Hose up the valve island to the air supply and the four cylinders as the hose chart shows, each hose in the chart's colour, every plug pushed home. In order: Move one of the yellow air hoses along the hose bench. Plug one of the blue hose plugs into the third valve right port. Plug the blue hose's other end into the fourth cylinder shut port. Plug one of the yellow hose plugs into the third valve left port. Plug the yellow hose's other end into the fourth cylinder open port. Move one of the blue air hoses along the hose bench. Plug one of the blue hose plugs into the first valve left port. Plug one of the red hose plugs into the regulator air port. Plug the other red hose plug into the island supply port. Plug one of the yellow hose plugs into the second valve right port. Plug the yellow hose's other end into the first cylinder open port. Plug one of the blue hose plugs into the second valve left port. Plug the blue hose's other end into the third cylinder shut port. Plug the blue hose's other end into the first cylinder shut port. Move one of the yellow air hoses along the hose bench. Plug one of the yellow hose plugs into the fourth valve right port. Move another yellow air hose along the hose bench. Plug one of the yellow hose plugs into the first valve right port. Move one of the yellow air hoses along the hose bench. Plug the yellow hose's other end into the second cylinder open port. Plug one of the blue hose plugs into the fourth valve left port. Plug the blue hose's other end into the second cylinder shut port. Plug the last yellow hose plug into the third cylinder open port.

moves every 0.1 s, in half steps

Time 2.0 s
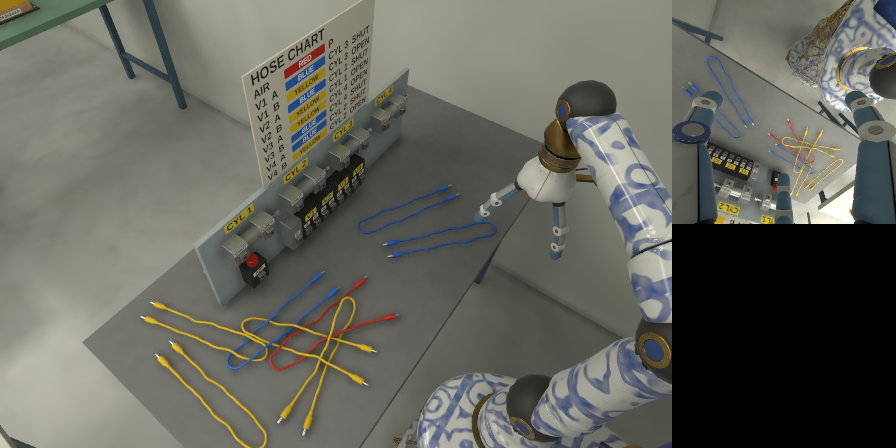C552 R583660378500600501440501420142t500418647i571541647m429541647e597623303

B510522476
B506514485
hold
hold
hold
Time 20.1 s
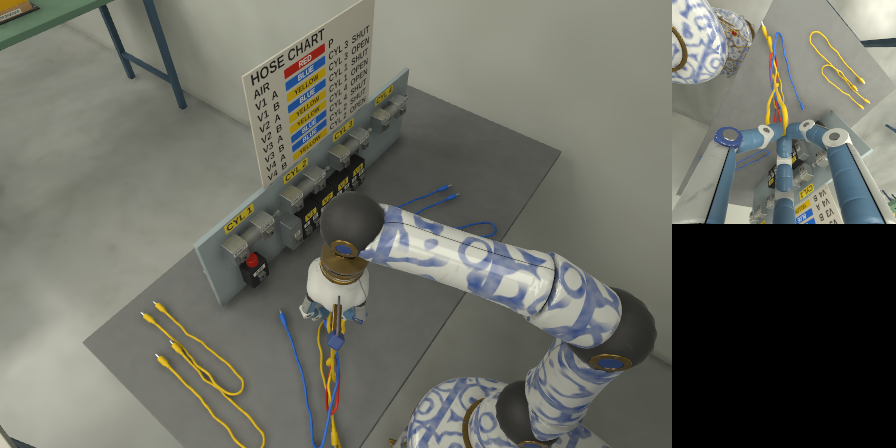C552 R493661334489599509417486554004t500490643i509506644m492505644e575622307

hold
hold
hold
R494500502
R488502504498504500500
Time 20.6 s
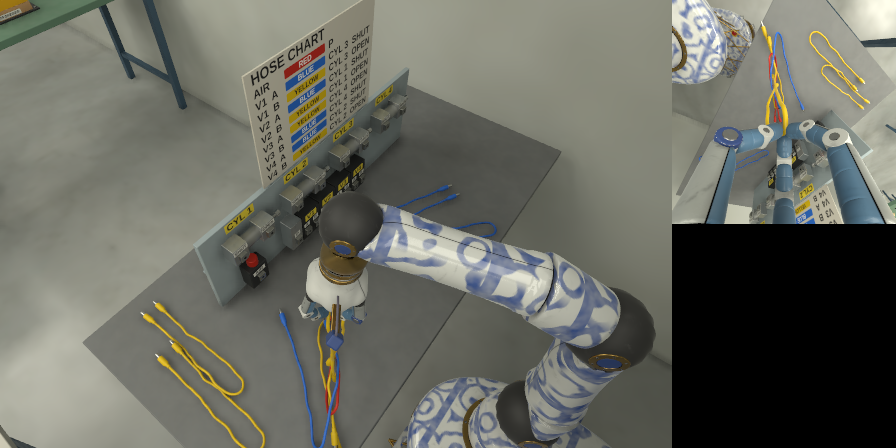C552 R493661334489599509417486554004t500490643i509506644m492505644e575622307

R480502506498508498500
R474502510498510498500
R464504512496512498500
R456506514496516498500
R450508516496518498500
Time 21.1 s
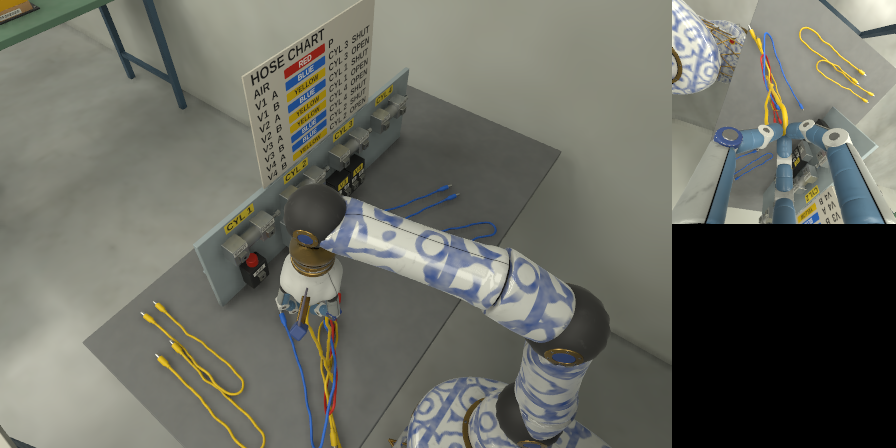C552 R483662337492599507424490564004t500490643i509506644m493505644e564623310

R454508516496520498500
R464514520496520498500
R476522520496522498500
R492532520496524500500
R506540522496526498500
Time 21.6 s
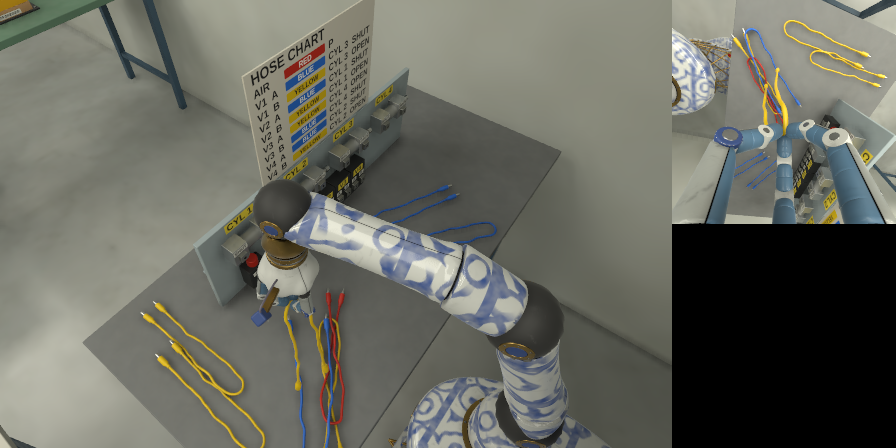C552 R476669342496600504439494579004t500490643i509506644m493505644e553627313

R522546524496526498500
R530552524496528498500
R534554524496528498500
R534556526498528498500
R538556528498530498500
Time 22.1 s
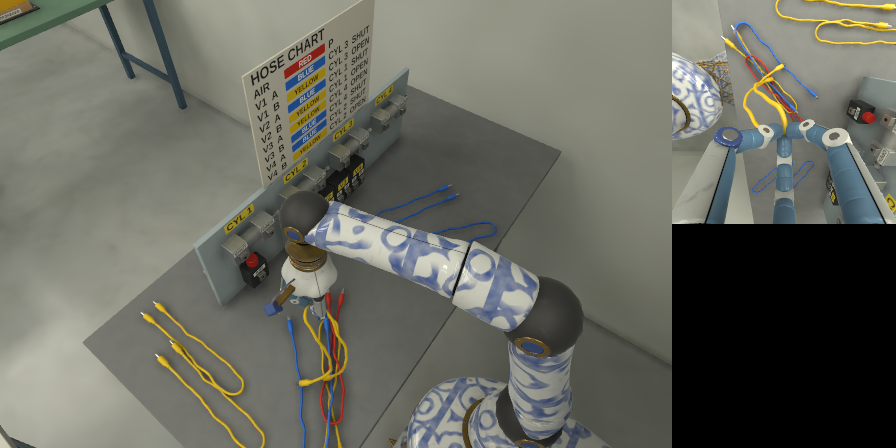C552 R485684349499600501463499593004t500490643i509506644m493505644e558625313

R540552528498528498500
R544550530498528498500i476486482
R546552532500528498500
R548550534500528498500
R550548536500528500500
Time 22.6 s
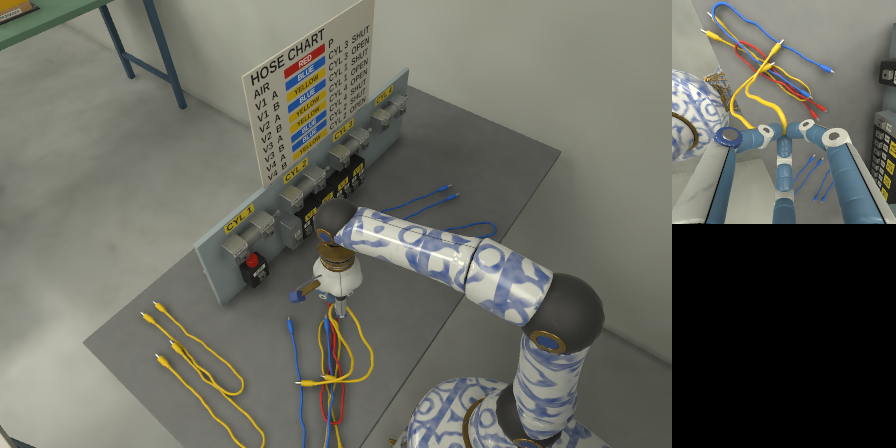C552 R497698358500600500489500599004t500490643i509506644m493505644e563624313

R552548536500528500500
R552548534502526500500
R550550536502526500500
R550548536500528500500
R548548534500526498500
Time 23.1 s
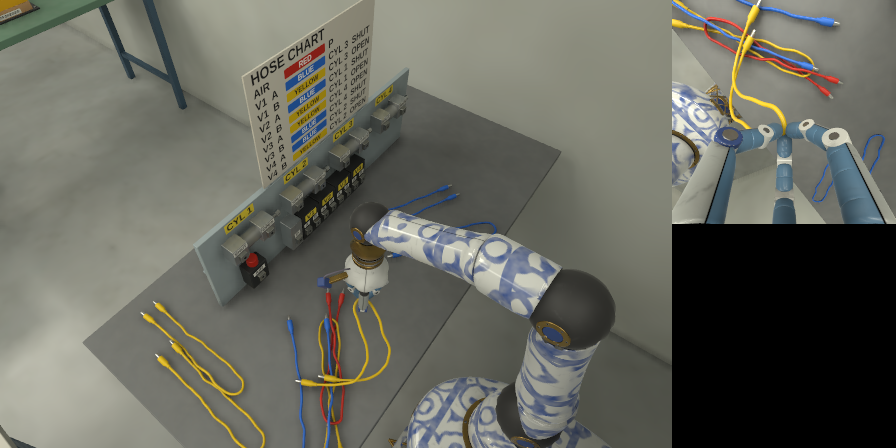C552 R511712368500600500515501599004t500490643i509505644m493505644e567623314

R548550534502526498500
R544548534502524500500
R544548534500524500500
R540548532500524500500
R538550532502522500500e478506514
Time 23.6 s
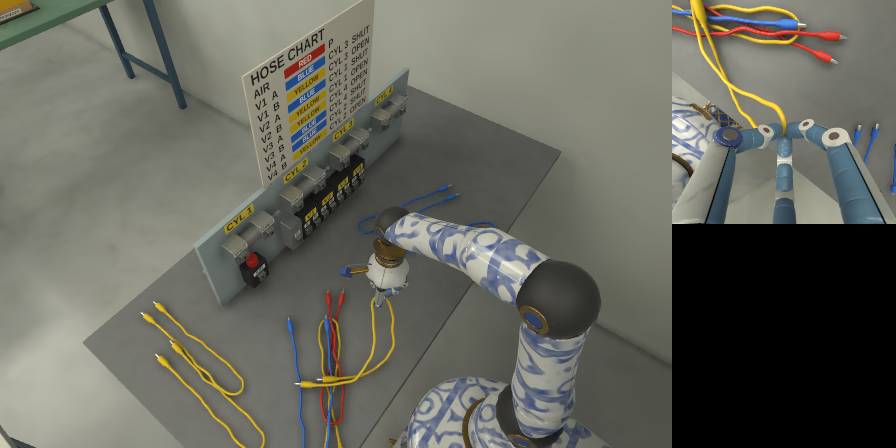C552 R523726377500600500537500593003t500490643i509505644m493505644e564624318

R538548532502520500500
R538546532500522500500t500517490
R538542532500520500500
R538536532502516500500
R536530532502512500500
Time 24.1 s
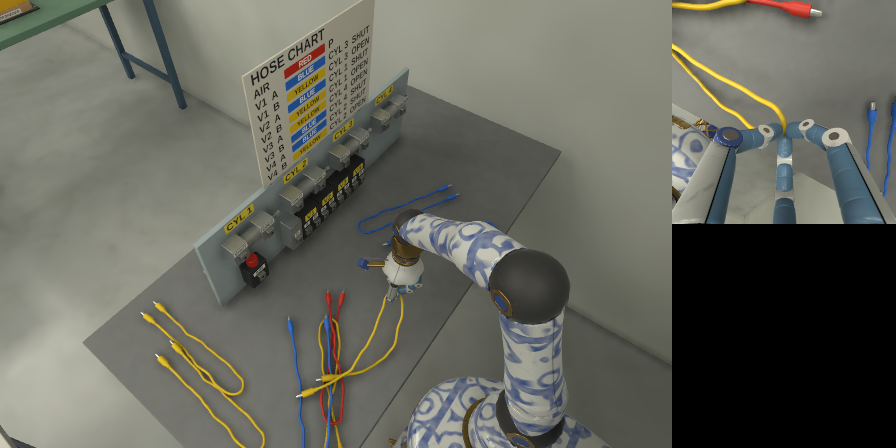C552 R534737386500600500553500585003t500490643i509505644m493505644e558627324

R532522532502510500500
R530516532500508500500
R530512532500504500500
R530512532502504500500
R530512532502504500500
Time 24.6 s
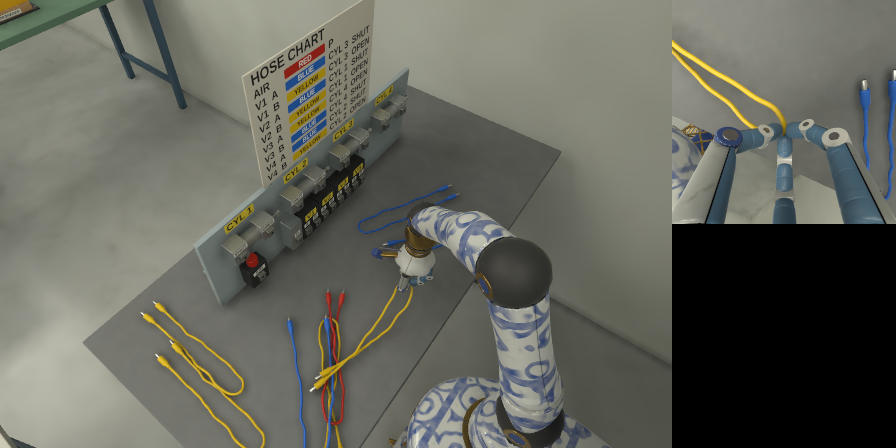C552 R542742395500600500558500582003t500490643i509505644m494505644e556629331

R528510530500504500500
R528510530
R528510530502504498500
R528510528
R524510524500502500500
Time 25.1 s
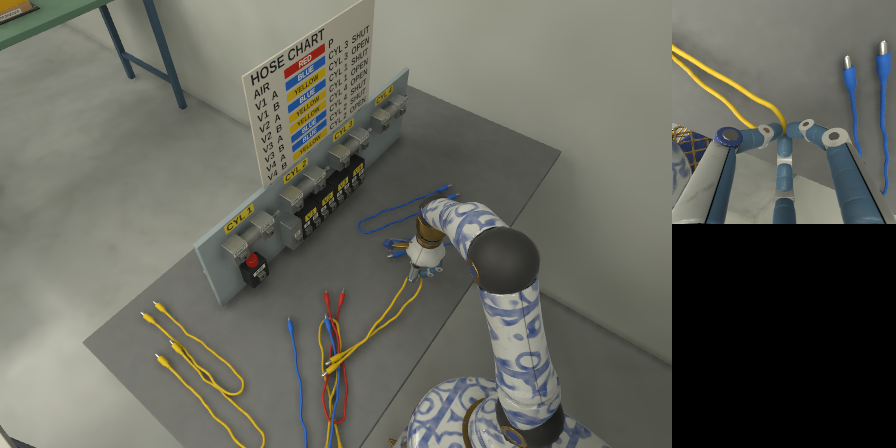C552 R549745402501600500560500580003t500490643i509505644m494505644e554632338

R518506520500502500500
R512504514
R508502508502502500500
hold
hold
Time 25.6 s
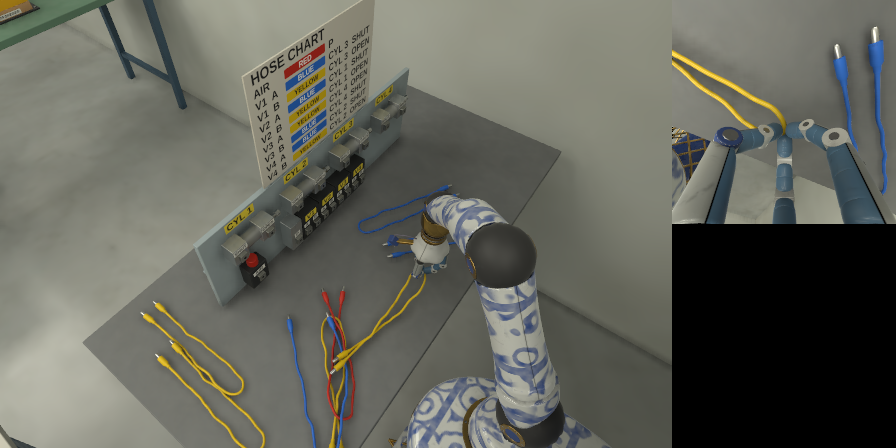C552 R552746405500600500561500579003t500490643i509505644m494505644e554634341

R500500500
hold
R500498500
R500490502500502500500
R500478504500506502500
R498460508502512502500
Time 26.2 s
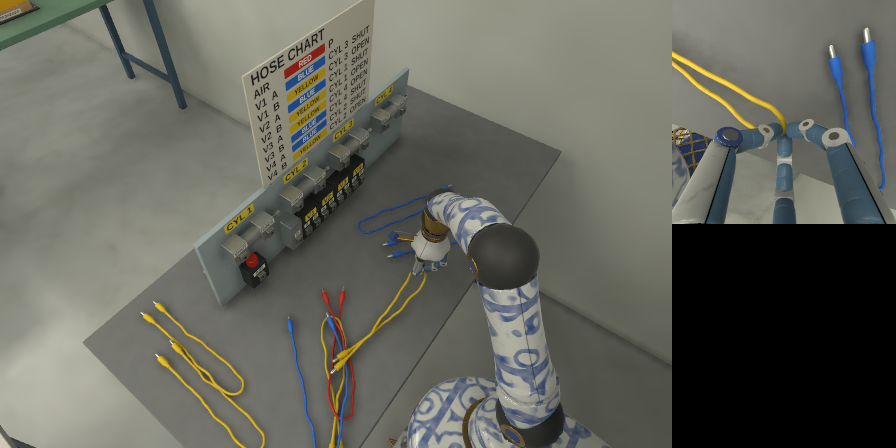C552 R552742406499600501564500577003t500490643i510505644m494505644e555633340

R496442512502518502500
R494424516502524504500
R494412520502528506500
R492404522502530506500
R490400522502532506500
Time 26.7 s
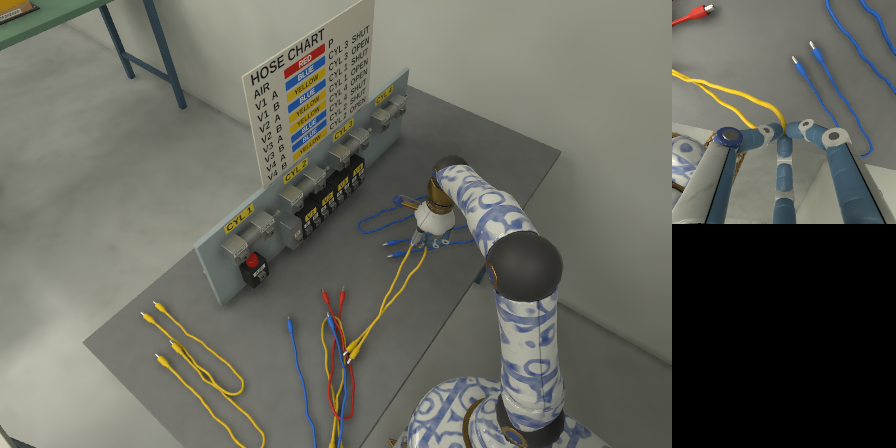C552 R550719411495600504581501558003t500490643i510505644m494505644e559629333

R490400524502534506500
R490402526502536508500
R486402528502540510500
R482404528500542512500
R482404528500542512500
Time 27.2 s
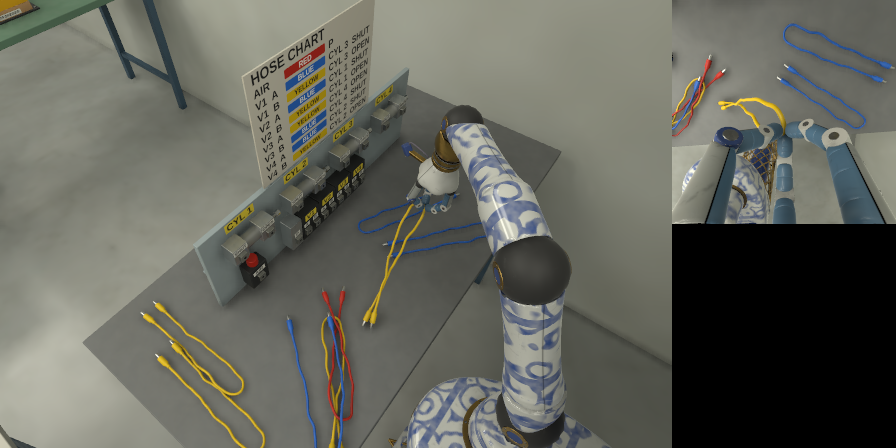C552 R547692418489599509596508525003t500490643i510505644m494505644e561628331

R480404530500544514500
R480404530500544514500
R482410530500542514500m521486482
R484424526500536512500
R486438520498530512500
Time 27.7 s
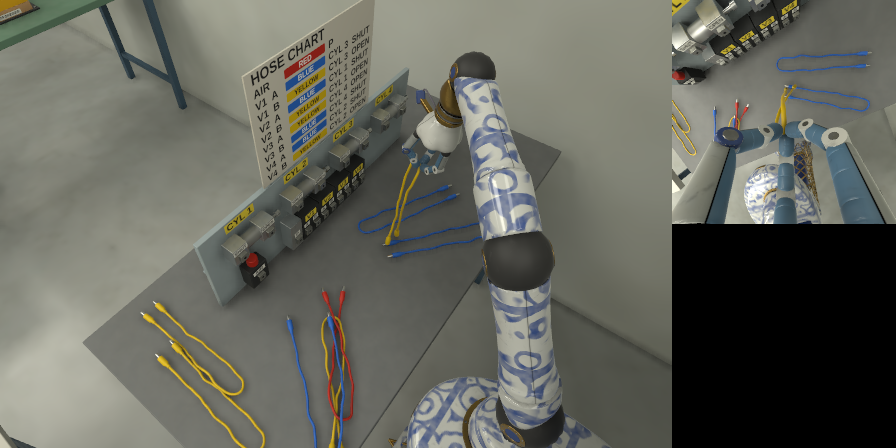C552 R542668425482597515597520488002t500490643i510505644m496506643e559631338

R490458514498520508500
R494474510500512506500
R496488504500506504500
hold
hold
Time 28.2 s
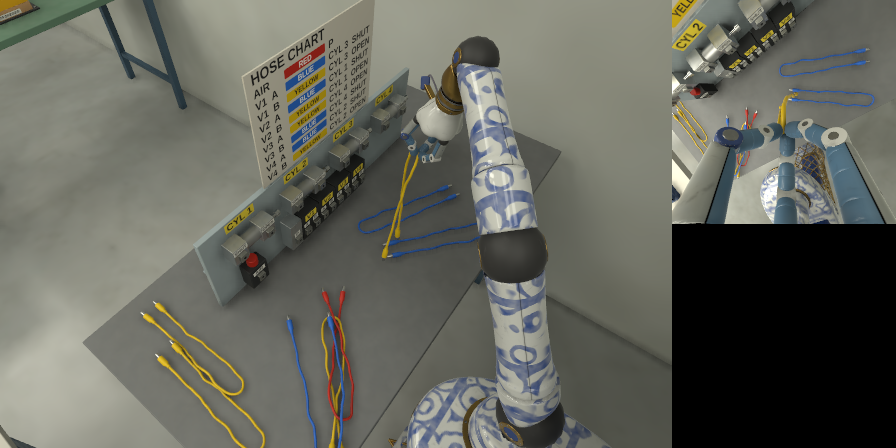C552 R540663427480597515595523480002t500490643i510504644m498506642e559633342

hold
B500498500
B500492500
R502500502 B500485500
B500480500
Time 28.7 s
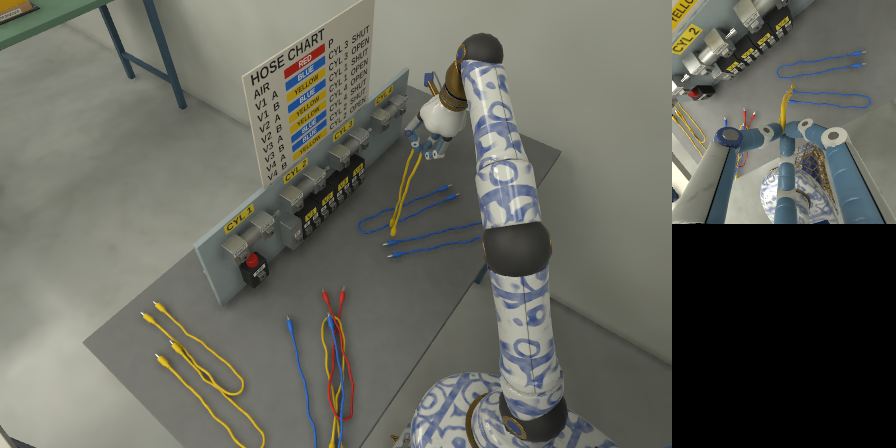C552 R542663430479597516595523480002t500490643i510504644m498506642e561633345

B500474500
B501468500
B501463500
B500458500
B500453500
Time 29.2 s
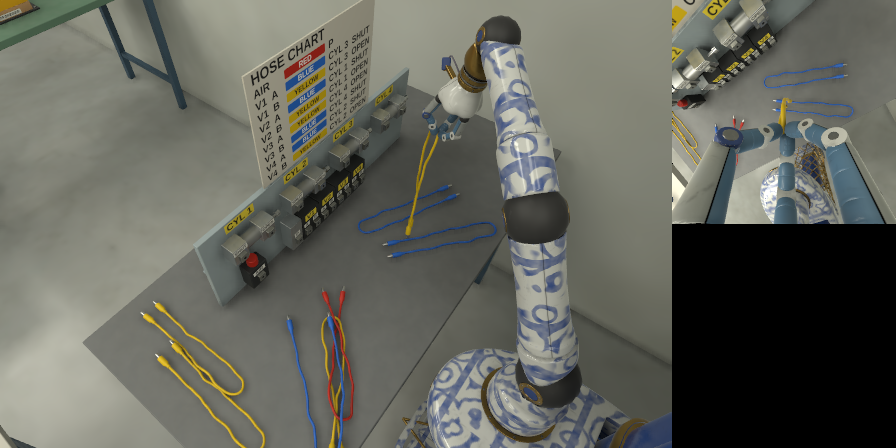C552 R553663444480597516595523480002t500490643i510504644m498506642e572633359

B500450500
B500448500
B501445501
B501444501
B500443500
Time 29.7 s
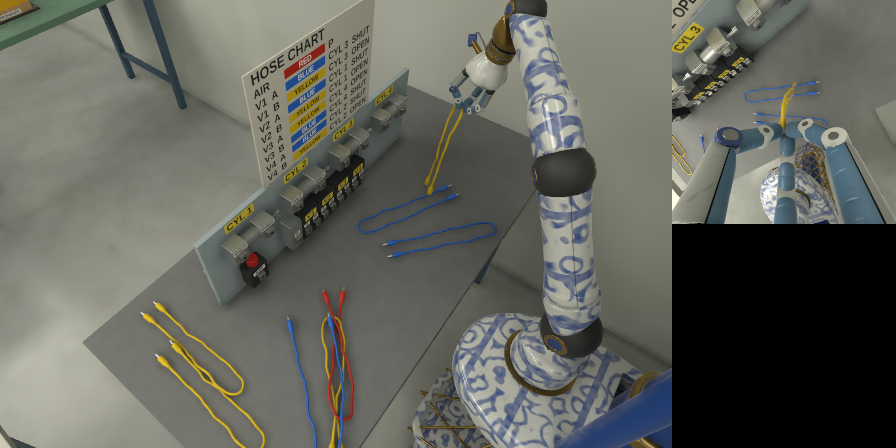C552 R573663470479597515595523480002t500490643i510504644m498506642e590633382

B500443500
B500444500
B501444500
B501446500
B500449500
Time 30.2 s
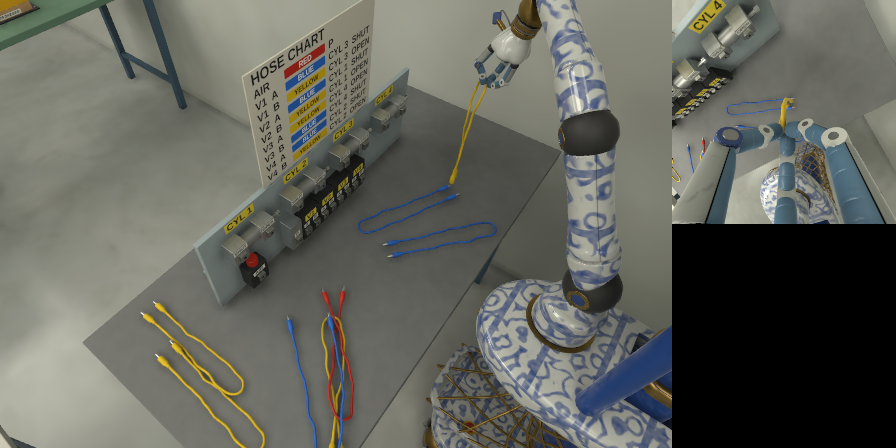C552 R590663492479597515595523480002t500490643i510504644m498506642e609633406

B500452501
B500457501
B500461500
B500465500
B500471500
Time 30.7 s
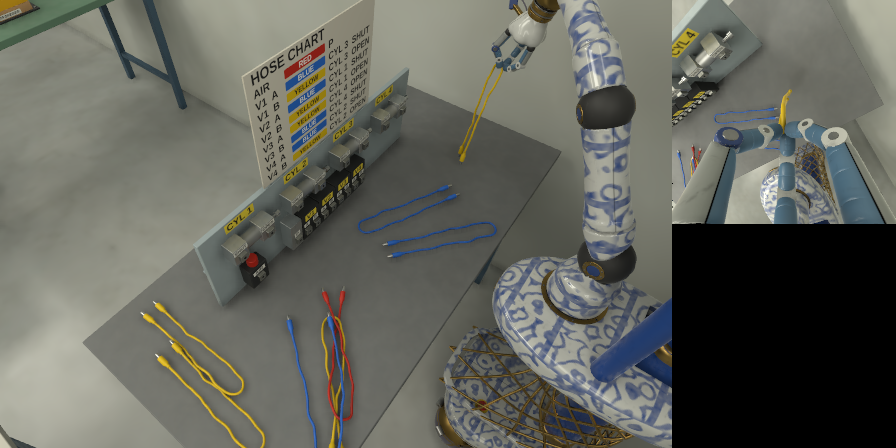C552 R606663511479597515595524480002t500490643i510504644m499506642e623633424

B501477500
Rm515486485 B501483500
B500489500
hold
Ri475487481
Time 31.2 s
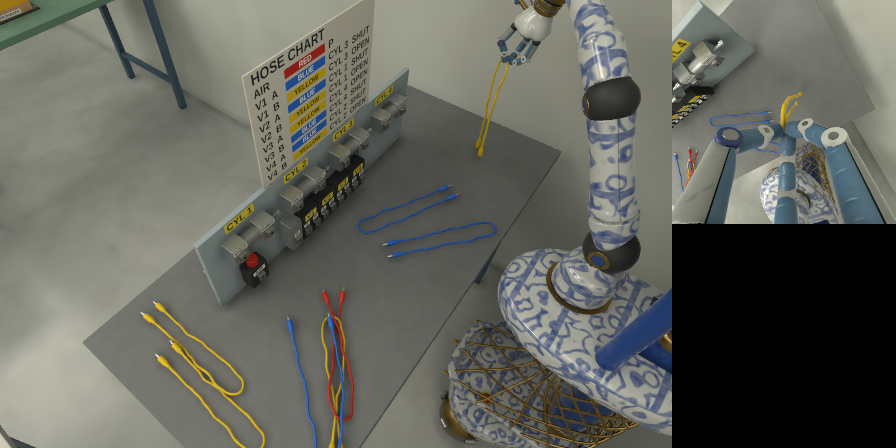C552 R610663516479597515595524480002t500490643i510504644m500506641e628633431

hold
Rt500518490
hold
hold
hold
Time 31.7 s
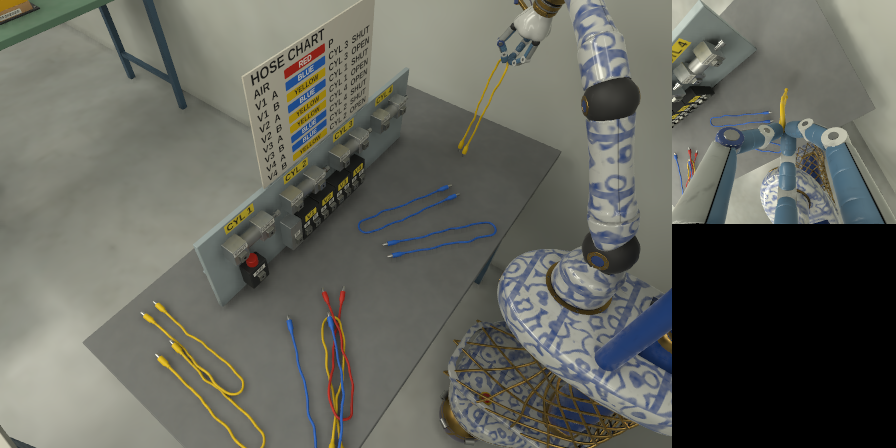C552 R609663516479597515595523480002t500490644i510504644m500506641e628633431

Ri474486480m515485485
hold
Rt500518489
hold
R498502504
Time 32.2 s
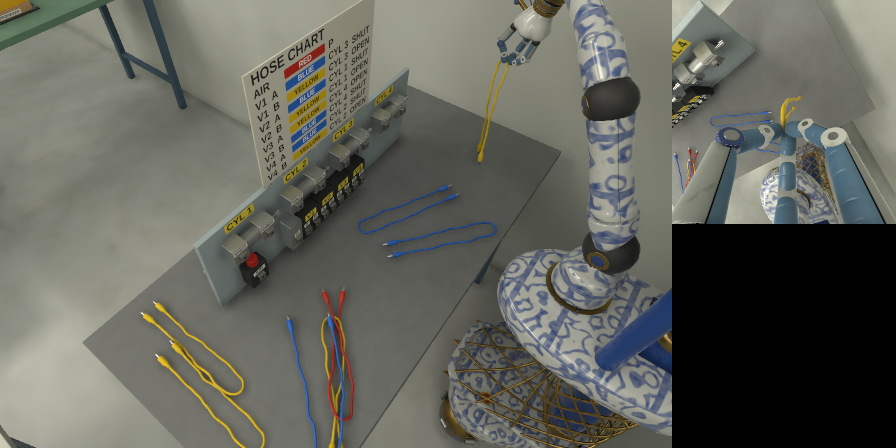C552 R609663516479597515595523480002t500490644i510504644m500506641e628633431

R494508510502502504500
R488518518504504506500
R484526526506506508500
R482536534506508512500
R482542536506508514500
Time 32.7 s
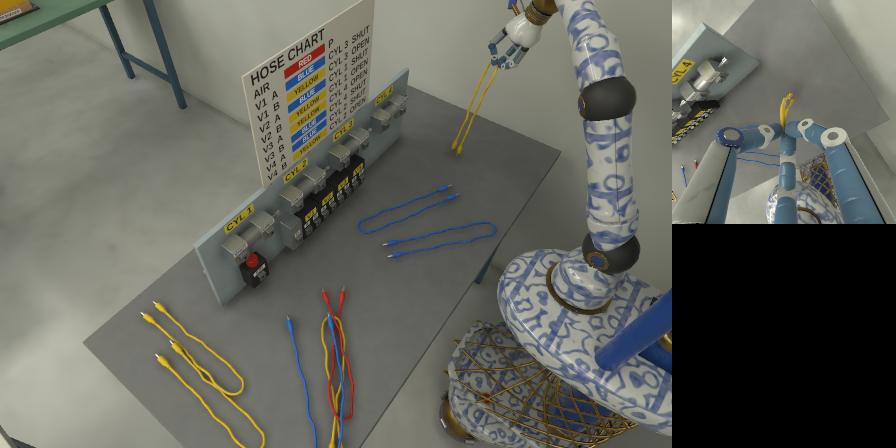C552 R605671523473594520592532477002t500490644i510504644m500506641e627634432

R494548528506508510500
R508550514502508504500
R526552496498506500500
R544554482494504494500
R556556470492504490500
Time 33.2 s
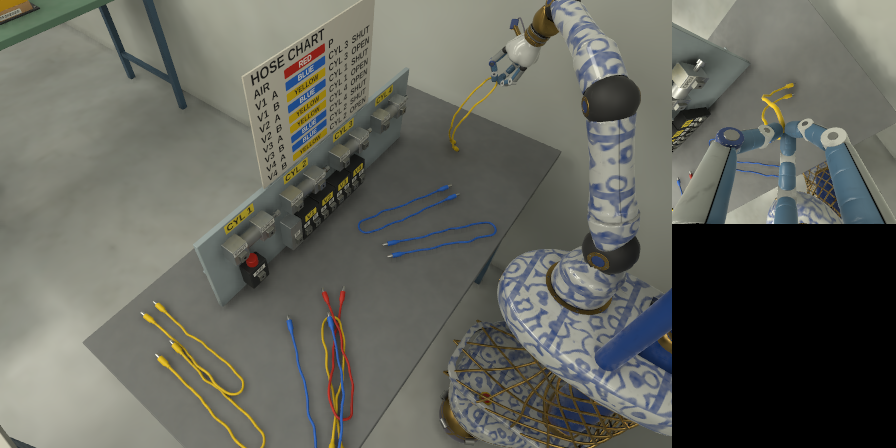C552 R612685523473594520590532471001t500490644i510504644m500506641e628633430

R558558468490504488500
R562564468490504488500
R564568472490504488500
R562570474490504488500
R560574476490504488500
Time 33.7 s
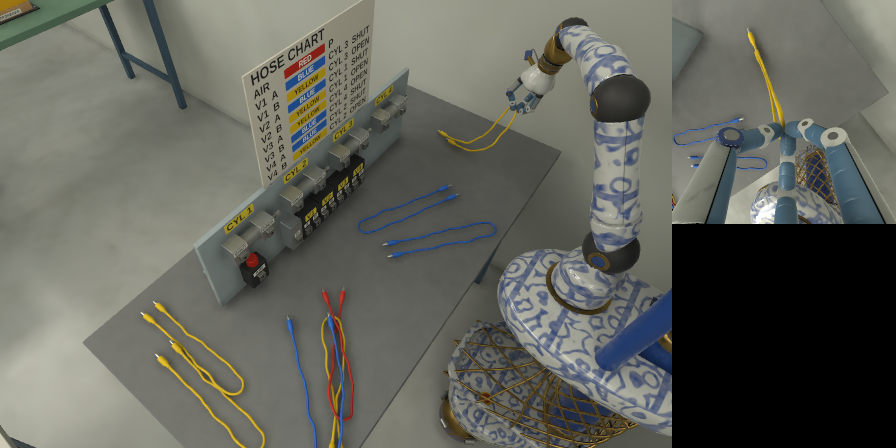C552 R629704515484598512592520465001t500490644i510504644m500506641e630631427

R560576478492504490500
R560576478492504490500
R554578480492502490500
R548580484492502490500
R544582488494502490500
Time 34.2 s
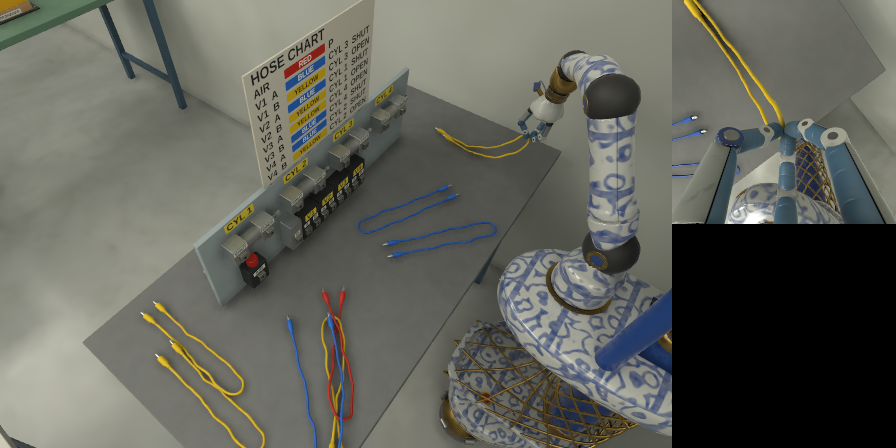C552 R644726510492600505592509462001t500490644i510504644m500505641e629633432

R540582490494502490500
R534580492494500492500
R528580494496500492500
R524572494496500494500
R518564496498500496500
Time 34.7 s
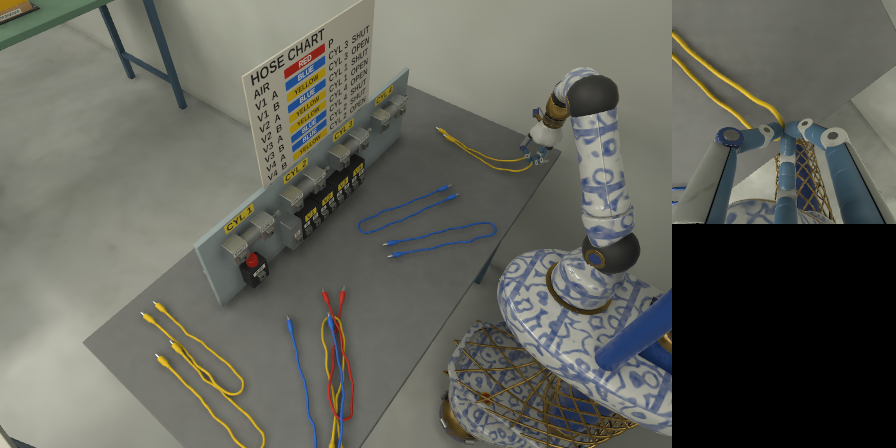C552 R652748508499600500592501461001t500490644i510504644m500505641e627641443

R512552498
R504538498500500498500
R500524498
R500514500
hold
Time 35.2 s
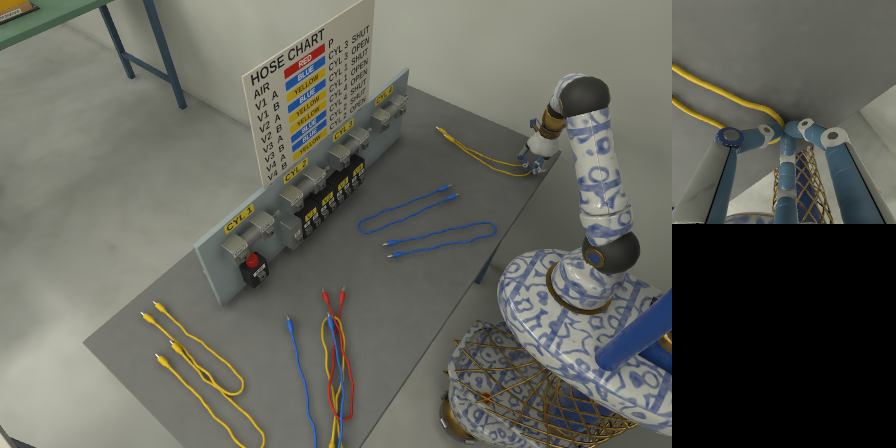C552 R653756507500600500592500461001t500490644i510504644m500505641e626645448

R500502500
R500500500
hold
Rm516487485
Rt500511493i481490486m509491491
Rt500489501i503503499m487504503
Rt500468503i526516502m465517506
Rt500465503i532520502m460519506
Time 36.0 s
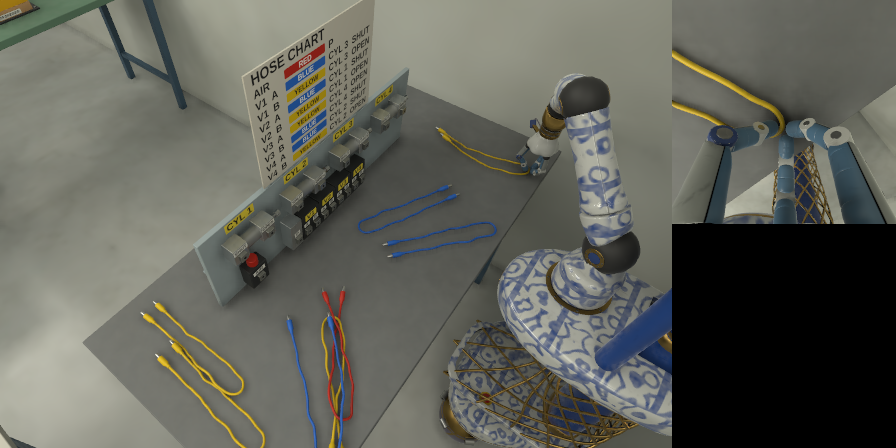C552 R653756507500600500592500461021t500477646i515508645m488510644e626645448

Rt500475501i527517502m470515503
Ri513508500m485506500
Ri506504500
Ri502501500
hold
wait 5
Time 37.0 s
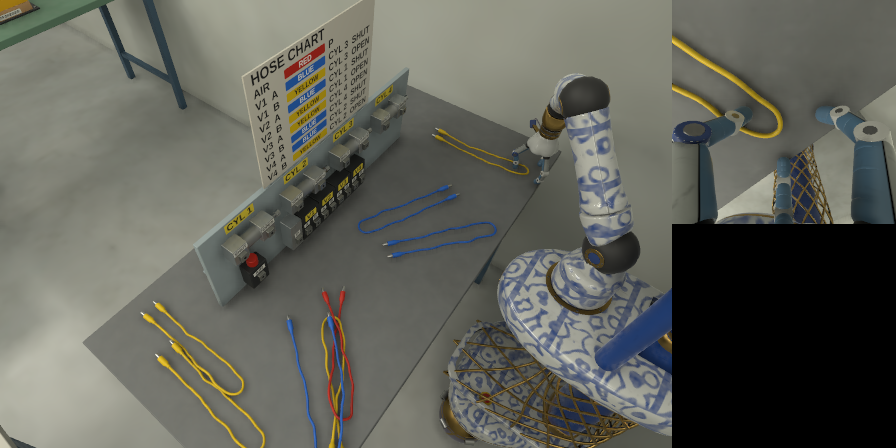C552 R653756507500600500592500461080t500452647i542524647m458524647e626645448

R500496500
R500492500
R500482500
R500472500
R500458500
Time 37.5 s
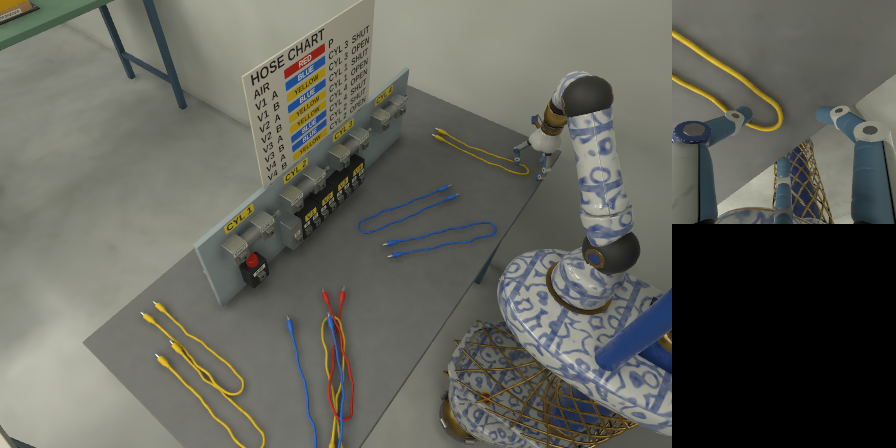C552 R653751507500600500592500461080t500452647i542524647m458524647e626643446

R500450500
R500462500
R500484500
hold
hold
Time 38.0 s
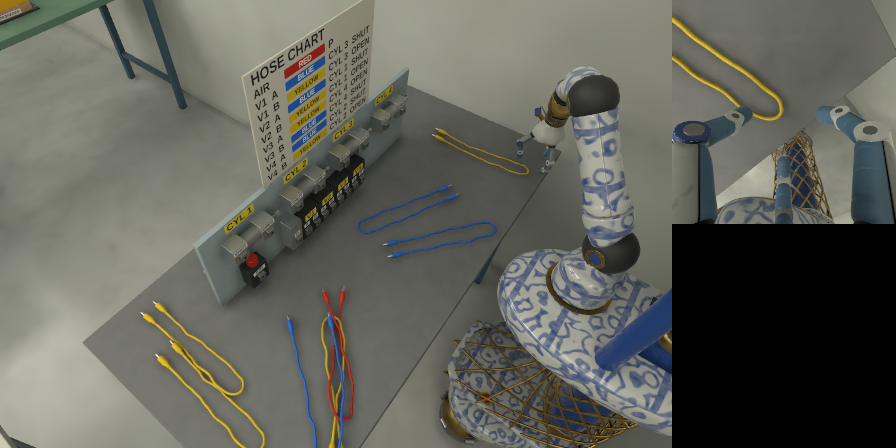C552 R653745507500600500592500461080t500452647i542524647m458524647e627641442

R500486500t500501500i499499500m501500500
R500472500t500507500i494497500m506497500
R500470500t500512500i490494500m511494500
R500476500t500512500i490494500m510494500
R500482500t500512500i490494500m511494500
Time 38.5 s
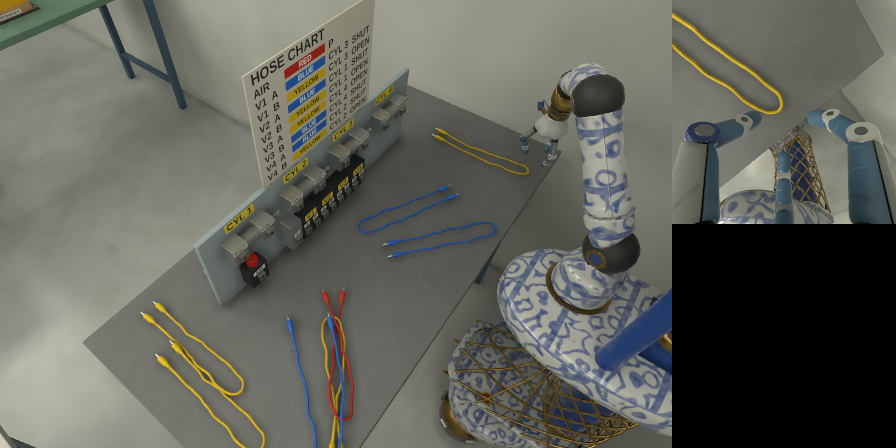C552 R653738507500600500592500461057t500464647i533519647m468518647e627639440

R500486500t500511500i489494500m511494500
Rt500504499i495497499m505497499
Rt500512496i485492494m514492494
Rt500502500i497498500m502499500
Rt500506499i493496498m508496498
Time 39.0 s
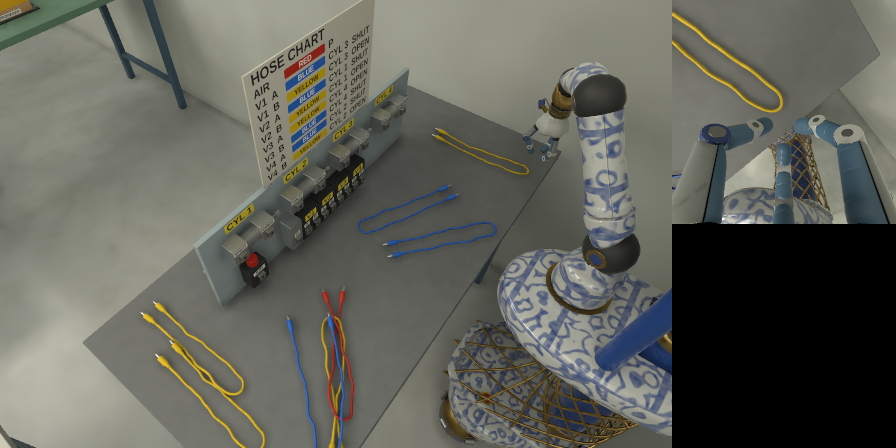C552 R653737507500600500592500461030t500476645i520511645m480511645e628638439

R498500500500498500500t500497502i504502503m496502503
R492500498500492500500
R482500496500482500500
R466502490500466500500
R450504486500452500500
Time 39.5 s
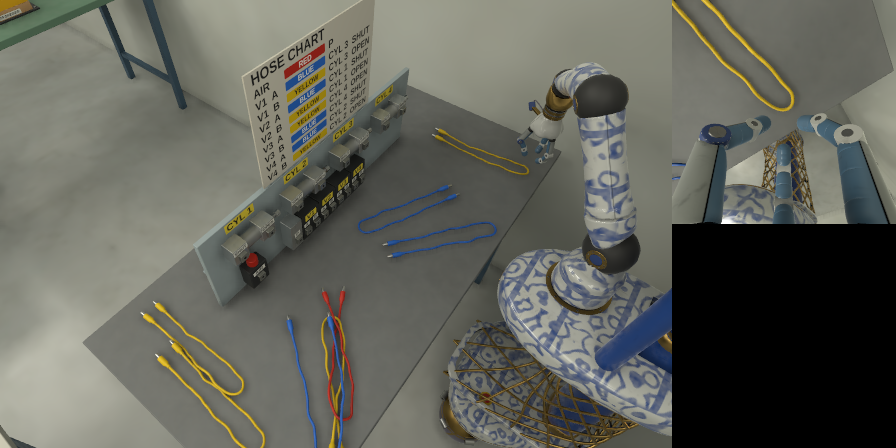C552 R648738506500600500598500480035t500474647i523513647m478513647e627637437

R432504482500436500500
R418506478500422500500
R412508476500416500500
R406508476500412500500
R406506476500412502500
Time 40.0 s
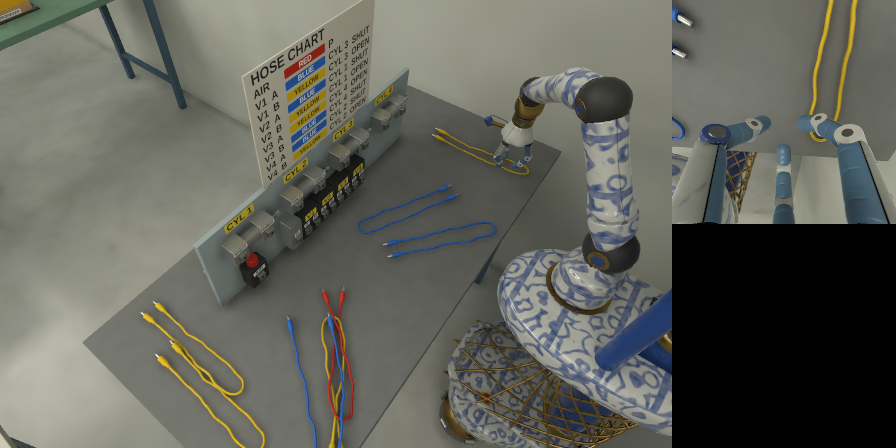C552 R624740500501600501585499553036t500474647i523513647m478513647e625634431

R408506474498412502500
R406508476498410502500
R406508476500412502500
R406506476500412502500
R406506474500412500500
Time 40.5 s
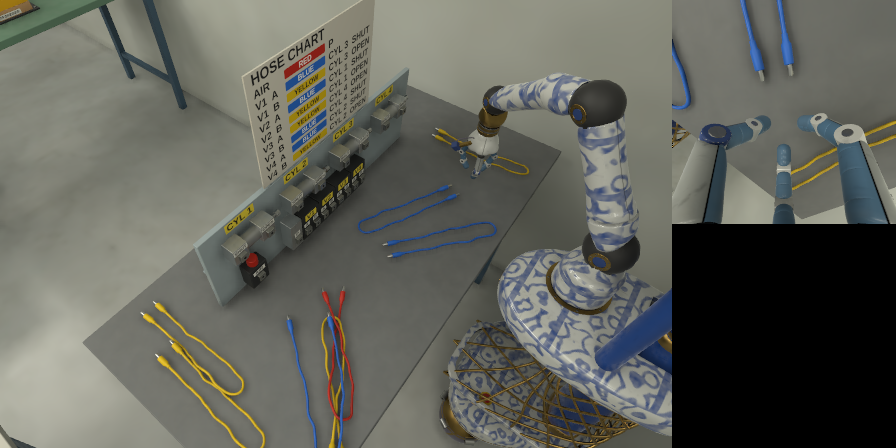C552 R598742493500600500515500599036t500474647i523513647m477513647e621634429

R410510476500414500500
R416514478500420502500
R430518482500432502500
R446524486500448502500
R464526490500466502500
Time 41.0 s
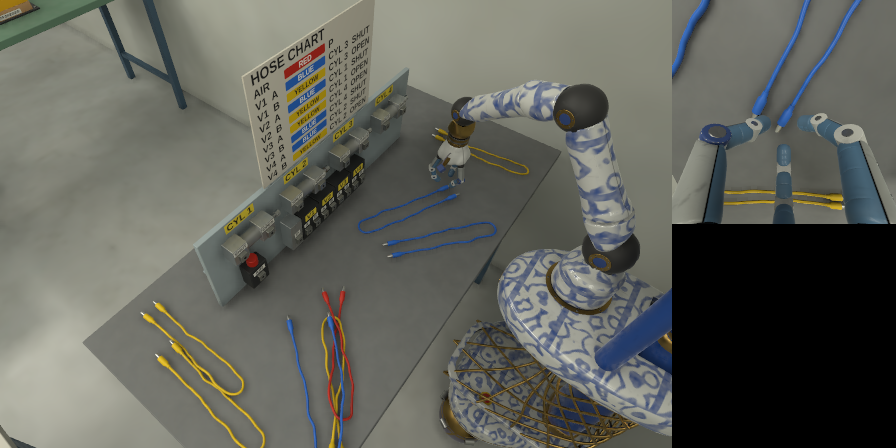C552 R579747488500600500454500589036t500474647i523513647m477513647e616638431

R480526494500480500500
R490520498500490500500
R498514500
R500508500
hold
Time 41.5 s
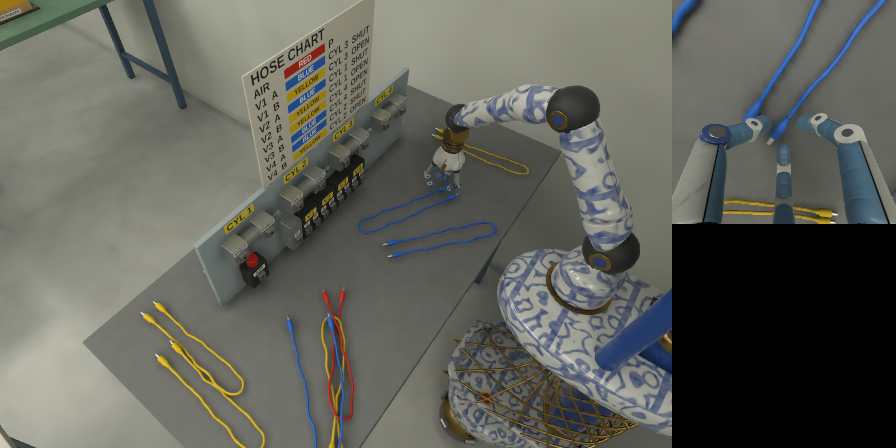C552 R577751488500600500448500585036t500474647i523513647m477513647e613640433

hold
hold
R504506506500504500500
R506514510500510500500
R506520510500512500500
R504524508500510502500
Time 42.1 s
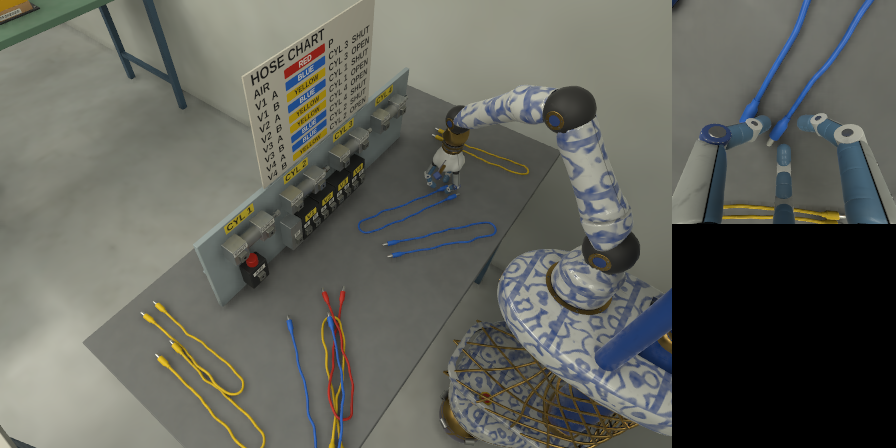C552 R578754489501600500453500588036t500474647i523513647m477513647e612642434

R502522506
R500516502
hold
R500510500i500501500
hold
Rm500502500
Rt500502500i498500500m502500500
Rt500504500i496498500m504499500
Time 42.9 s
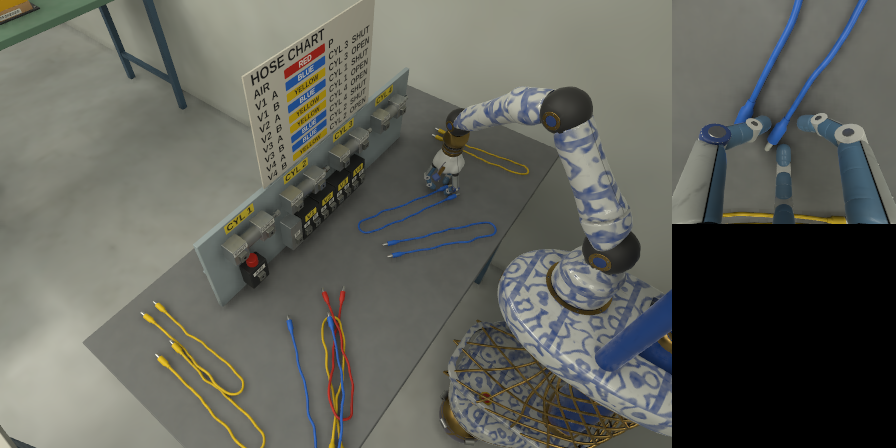C552 R578756490500600500455499589034t500475646i522513646m478512646e612643436

R500508500
Rt500504500i496498500
Rt500504500i496498500m503498500
Rm503498501
Rt500504501i497498501
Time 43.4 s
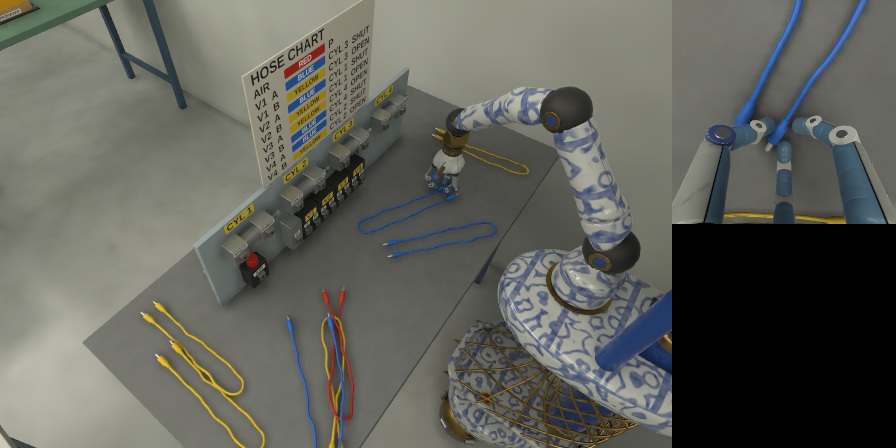C552 R578756490500600500455500589023t500480646i517510646m483510646e612643436

Rt500504501i497498501m503498501
R500510500t500504500i496498500m504498500
R500512500t500506500i495497500m505497500
R500514500t500501500i495497500m500499500
R500516500i498499500
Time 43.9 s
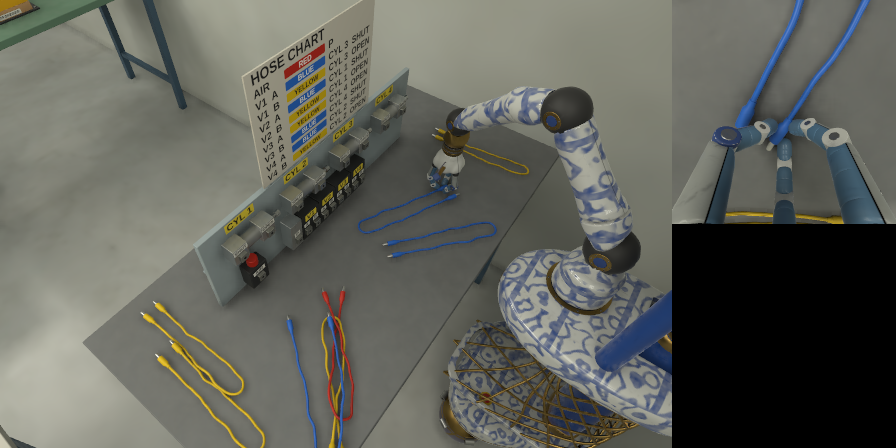C552 R578756490500600500455500589016t500483647i512507647m485509647e612643436

R498518500t500510495i489493493m511493493
R500518500t500519490i479488485m522487486
Rt500525486i473483478m529483479
Ri476483480m522485483
hold
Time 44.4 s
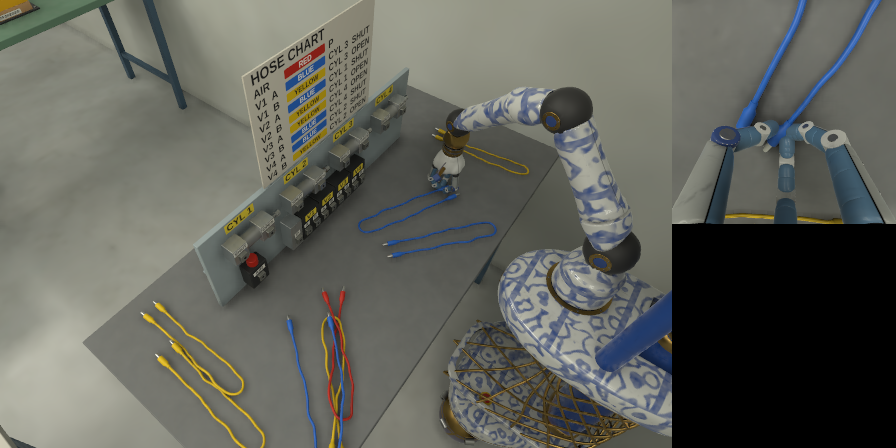C552 R579756489500600499455501589006t500485645i507507644m495507642e612643436

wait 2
R498508504
R498500504
R498490504
R500480502
R500472500t500518491i483487487m513488490
